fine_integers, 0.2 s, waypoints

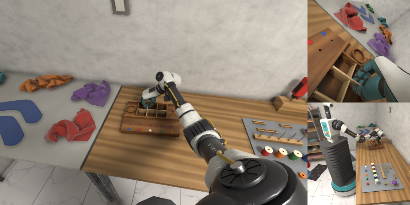R 561 -390 842, 9 4 -100, 65 75 9, 0, tips 15 39 124, 24 53 125, 6 54 125, -10 43 56, -22 42 51. Base. Head -37 43. Camera 74 -54 1453, 56 -44 -70, -60 -80 2
56118,-39040,84221,10768,28764,1011,0,1507,3939,12429,2380,5342,12499,591,5359,12539,-998,4263,5609,-2206,4188,5101,0,0,0,-6432,7432

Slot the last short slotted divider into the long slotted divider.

56191,-39130,84007,10773,28750,993,0,1504,4998,12076,2253,4872,12323,570,4879,12326,-1026,4194,5616,-2171,4196,5106,13,8,5,-6410,7434
